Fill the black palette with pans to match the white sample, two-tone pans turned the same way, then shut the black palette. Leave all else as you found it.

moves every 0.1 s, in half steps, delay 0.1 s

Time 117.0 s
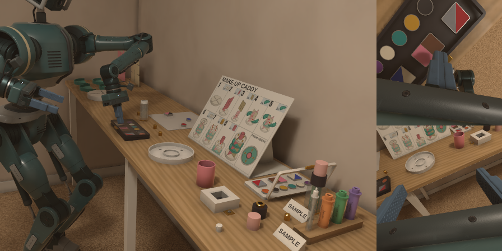C517 R412566503592534520521500402110e321602525 L436613604525595484446500416000e449535679

L496516499e499506490
L500510500e499504496
Re498498501 L500508500e499502498
L500506500e499504496
Re497496505 L500510500
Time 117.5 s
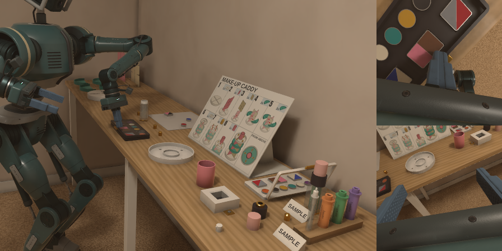C517 R412566503592534520521500402110e320602524 L435616604525595484446500416000e449536677

L500510500
L500514500
L500516500
hold
hold
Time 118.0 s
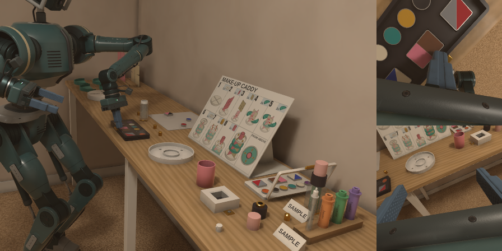C517 R412566503592534520521500402110e320602525 L435617604526595483446500416000e449536677

hold
L502504499
L500496500500500500540
L501478502500500500540
L499456502500500500540
L491440511500500500540
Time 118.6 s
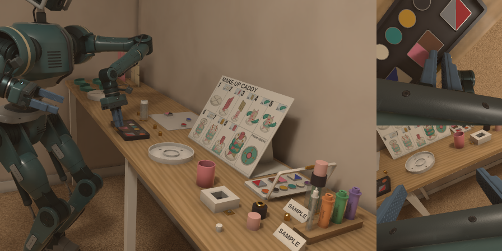C517 R412566503592534520521500402110e320602525 L435612604525595484446500416018e449534678

L479432522500500500540
L473426530500500500540
L472426533500500500540
L470428535500500500535e487450535
L470434535
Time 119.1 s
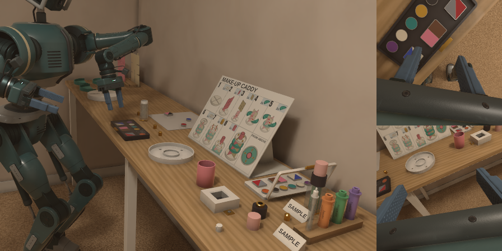C517 R412566503592534520521500402110e320602525 L428594612526595483446500416063e447523687

L474444528
L481456522
L487470514
L492482510
hold
